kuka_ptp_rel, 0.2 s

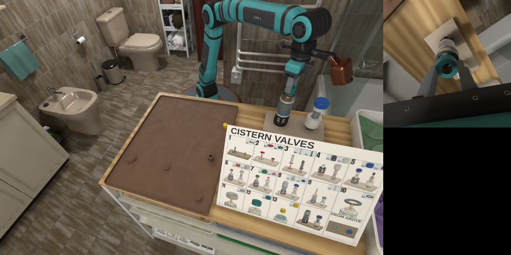R joints -18 11 72 0 97 -22, 727 219 220, 0 0 -100, -64 77 0, 36. Base. Camera 1304 -191 737, -67 2 -74, 15 98 -11

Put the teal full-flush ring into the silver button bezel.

PTP_REL {A1 -0.03, A2 -0.11, A3 0.64, A4 0.00, A5 -0.53, A6 0.03}
GRIP(28.3)
